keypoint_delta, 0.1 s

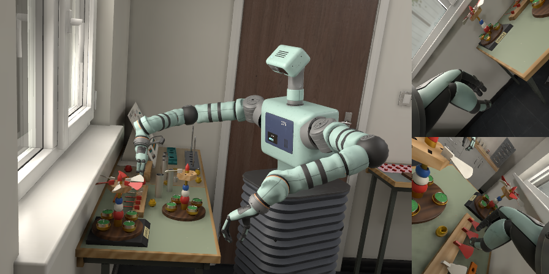R -204 564 1609, 1 100 -3, -1 -3 -100, 10, tips 12 23 104, 13 55 105, 5 36 62. L 140 576 1157, 0 100 -1, 100 0 3, 19, tips 13 -24 105, 20 -55 105, 5 -55 105. Base. Camera 689, 2 23 97, 100 -9 0

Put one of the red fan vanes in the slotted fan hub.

R497537499500499499500499499t500500500i499500500m500500500 L500500500505500500496500500t500500500i500500500m500500500 B500500500
